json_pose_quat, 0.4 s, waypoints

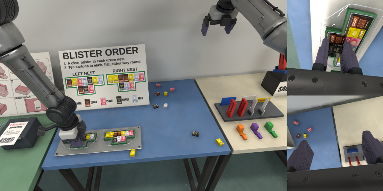R 269 -135 324, 37 0 -93, 0 -100 0, 94. L -39 481 33, 0 0 -100, 100 0 0, 25. Base. Camera -456 207 576, 78 0 -63, -6 -100 -6
{"right": {"position": [0.269, -0.135, 0.324], "rotation": [0.001, 0.982, 0.001, 0.190], "gripper": 0.094}, "left": {"position": [-0.039, 0.481, 0.033], "rotation": [0.003, 0.708, 0.707, 0.000], "gripper": 0.025}, "base": [0.000, 0.000, 0.000]}

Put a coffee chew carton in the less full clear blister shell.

{"left": {"position": [-0.039, 0.482, 0.033], "rotation": [0.002, 0.708, 0.706, 0.000], "gripper": 0.035}}
